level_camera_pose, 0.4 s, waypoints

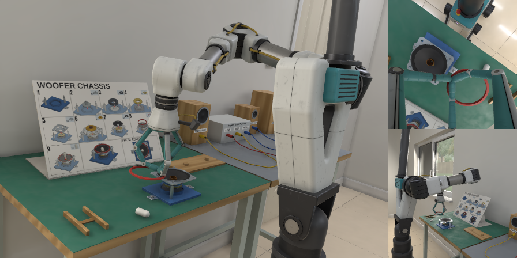R -52 372 930, 0 100 7, -65 5 -76, 0, tips 0 -9 166, 4 2 167, -5 3 167. Base. Camera 435, 3 23 97, 99 -12 0
R487593482500600507435505424000t500500500i500500500m500500500 B500500500

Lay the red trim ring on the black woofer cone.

R503594502507599508435510425000t500503499i496497497m504498498
